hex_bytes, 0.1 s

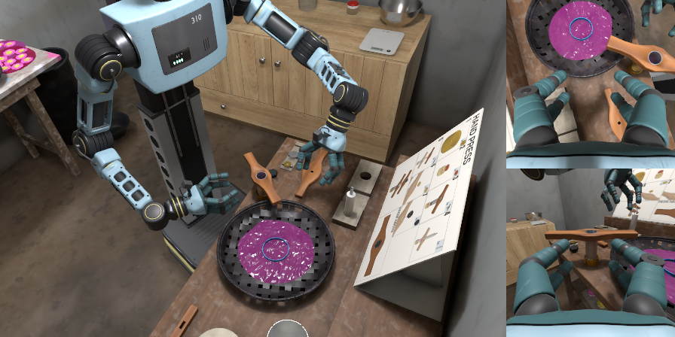R -138 859 745, 92 0 39, 39 0 -92, 56, tips 19 -36 131, 19 36 131, -19 36 131, -19 -36 131. L 104 795 731, -42 82 -39, -69 -1 72, 64, tips 19 40 131, 19 -40 131, -19 -40 131, -19 40 131. Base. Camera 1745, -6 72 69, 100 8 0

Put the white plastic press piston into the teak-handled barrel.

8008008008008008007F08008008008008008008008008008008008007F275B7F196189A6906B4800800800800800800800800800800800800800800800
